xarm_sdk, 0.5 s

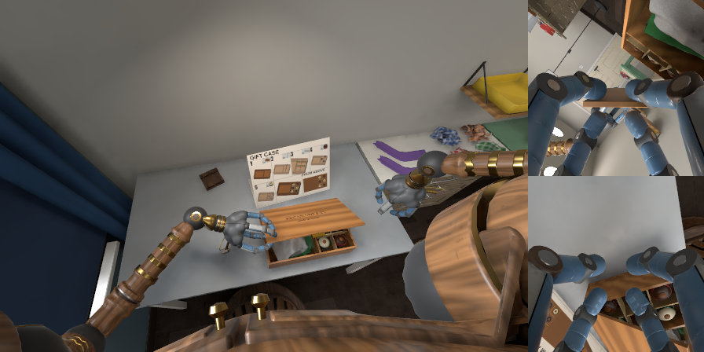R 377 -587 228, 0 0 -100, -42 91 0, 39, tips 0 -29 178, 29 0 179, 0 29 179, -29 0 179. L 352 -88 220, -28 -89 -36, 20 31 -93, 36, tips 0 28 179, 28 0 179, 0 -28 178, -27 0 179. Base. Camera 104 -17 1006, 55 -11 -83, -19 -98 0
right.set_servo_cartesian([376.7, -586.6, 227.5, 179.8, 0.1, -155.4])
right.set_gripper_position(169)
right.move_thumb(0.0, -29.3, 178.5)
right.move_index(28.8, 0.1, 178.9)
right.move_middle(0.1, 29.2, 178.9)
right.move_ring(-29.1, 0.3, 179.2)
left.set_servo_cartesian([352.4, -88.0, 220.2, -111.1, 5.3, 160.8])
left.set_gripper_position(157)
left.move_thumb(0.0, 27.8, 179.1)
left.move_index(27.8, 0.3, 178.9)
left.move_middle(0.4, -27.9, 178.3)
left.move_ring(-27.5, 0.2, 179.1)
base.move(0.0, 0.0, 0.0)

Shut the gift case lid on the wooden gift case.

right.set_servo_cartesian([376.8, -586.7, 227.5, 179.9, 0.1, -155.4])
right.set_gripper_position(168)
right.move_thumb(0.0, -29.1, 178.4)
right.move_index(29.6, -0.5, 179.1)
right.move_middle(0.0, 29.3, 179.1)
right.move_ring(-29.8, 0.4, 178.8)
left.set_servo_cartesian([332.5, -88.5, 191.8, -117.7, 12.8, 157.4])
left.set_gripper_position(156)
left.move_thumb(0.0, 27.9, 178.7)
left.move_index(27.7, 0.2, 178.8)
left.move_middle(-0.1, -27.6, 179.1)
left.move_ring(-27.6, 0.2, 179.1)
base.move(0.0, 0.1, 0.0)
